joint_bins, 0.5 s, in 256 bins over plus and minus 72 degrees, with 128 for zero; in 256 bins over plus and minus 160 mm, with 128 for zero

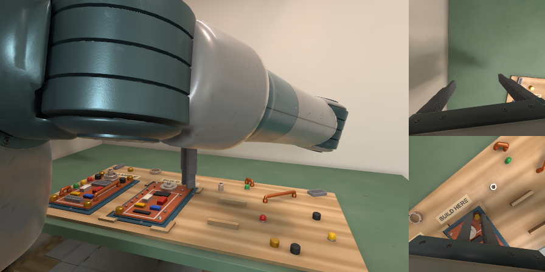R joints 75 38 -74 106 -100 99 119, 590 -193 38, 0 0 -100, -81 -59 0, 23. L joints 93 23 -89 47 -90 93 -152, 804 275 112, 0 0 -100, 8 -100 0, 128. Torso joints 662. Base. Camera -135 -332 328, 97 13 -20, 14 -99 3

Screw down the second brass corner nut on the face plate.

132 129 122 128 130 123 22 46 128 128 128 128 128 128 128 255 128 128 128 128
